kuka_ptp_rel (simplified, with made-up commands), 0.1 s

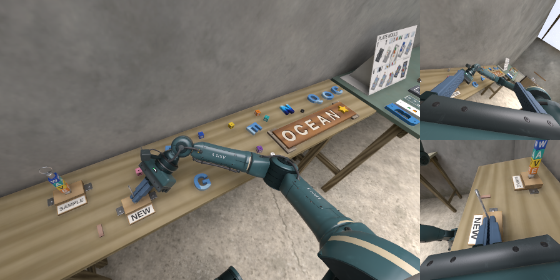R joints 60 27 -62 79 -72 62 -60, 520 10 42, -4 84 -54, 100 6 0, 3. L joints 21 53 23 130 -59 66 5, 352 203 339, 37 -93 -7, -85 -37 38, 110. Torso joints 288. Base. Camera 218 28 632, 46 -44 -77, -61 -79 9

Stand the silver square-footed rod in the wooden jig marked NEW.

R: PTP_REL {A1 -0.06, A2 0.10, A3 0.01, A4 0.25, A5 -0.13, A6 -0.20, A7 -0.08}
R: GRIP(25.5)
L: PTP_REL {A1 -0.02, A2 0.00, A3 0.07, A4 0.05, A5 0.02, A6 0.01, A7 0.03}
